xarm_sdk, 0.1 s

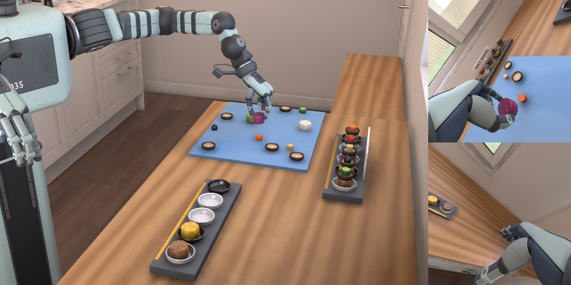R 510 -234 285, 0 0 -100, 100 0 0, 81, tips 13 -10 103, 18 89 104, 3 90 105, -11 90 102. L 404 524 76, 1 0 -100, -99 -13 -1, 18, tips 13 -18 104, 12 -60 105, 5 -37 57, -8 -35 51. Base. Camera 1221 -558 639, -61 66 -43, 74 67 0
right.set_servo_cartesian([510.1, -233.6, 285.1, -179.9, 0.1, 90.0])
right.set_gripper_position(850)
right.move_thumb(12.5, -10.3, 103.3)
right.move_index(17.8, 89.0, 104.3)
right.move_middle(3.3, 89.6, 105.3)
right.move_ring(-10.6, 89.9, 102.2)
left.set_servo_cartesian([404.3, 524.2, 76.3, -179.7, -0.3, -82.6])
left.set_gripper_position(192)
left.move_thumb(12.9, -17.8, 103.9)
left.move_index(12.4, -60.5, 104.9)
left.move_middle(5.4, -36.7, 57.4)
left.move_ring(-8.5, -34.8, 50.9)
base.move(0.0, 0.0, 0.0)

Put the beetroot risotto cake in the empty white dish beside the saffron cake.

right.set_servo_cartesian([510.4, -233.8, 284.9, -179.9, 0.0, 90.0])
left.set_servo_cartesian([423.0, 481.0, 90.3, -180.0, -0.1, -83.2])
left.set_gripper_position(36)
left.move_thumb(12.9, -21.0, 103.3)
left.move_index(13.5, -58.0, 104.5)
left.move_middle(5.4, -36.7, 57.5)
left.move_ring(-8.4, -34.3, 51.2)
base.move(-0.1, 0.0, 0.0)
